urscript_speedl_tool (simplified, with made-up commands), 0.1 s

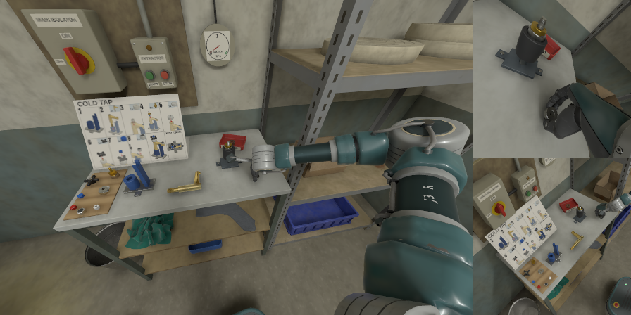R 77 508 447, 0 100 -1, 13 1 99, 23, tips 16 29 124, 24 66 125, 6 68 125, -10 41 63, -21 40 56. Camera 524, 0 67 74, 100 0 0

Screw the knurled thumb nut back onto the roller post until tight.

speedl(in_tool([0.000, 0.000, 0.000, 0.00, 0.00, 0.00]), a=5)
rq_move(233)
set_thumb([0.000, 0.000, 0.000])
set_index([0.000, 0.000, 0.000])
set_middle([0.000, 0.000, 0.000])
set_ring([0.000, 0.000, 0.000])
set_little([0.000, 0.000, 0.000])
